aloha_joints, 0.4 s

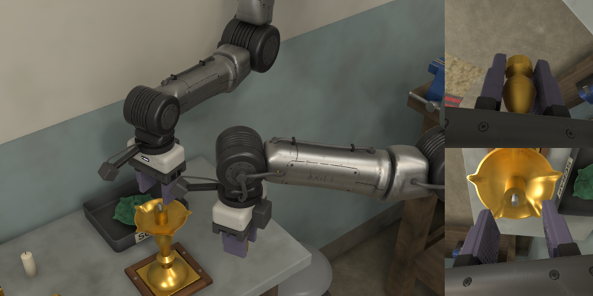R joints 6 -2 -21 94 0 -98 4, 414 -94 1046, 2 0 -100, 29 -96 0, 48. L joints 7 11 -33 101 13 -101 153, 382 112 1058, 0 0 -100, -88 -47 0, 29. Torso joints 708. Base. Camera 792 653 1769, -46 -65 -61, -81 59 -2
[0.118, 0.198, -0.573, 1.769, 0.233, -1.757, 2.663, 0.31, 0.099, -0.027, -0.368, 1.632, 0.007, -1.714, 0.078, 0.51, 0.708, 0.000, 0.000, 0.000]

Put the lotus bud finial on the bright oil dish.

[0.175, 0.078, -0.631, 1.666, 0.170, -1.759, 2.719, 0.00, -0.077, 0.041, -0.292, 1.842, 0.005, -1.710, 0.141, 0.51, 0.708, 0.000, 0.000, 0.000]
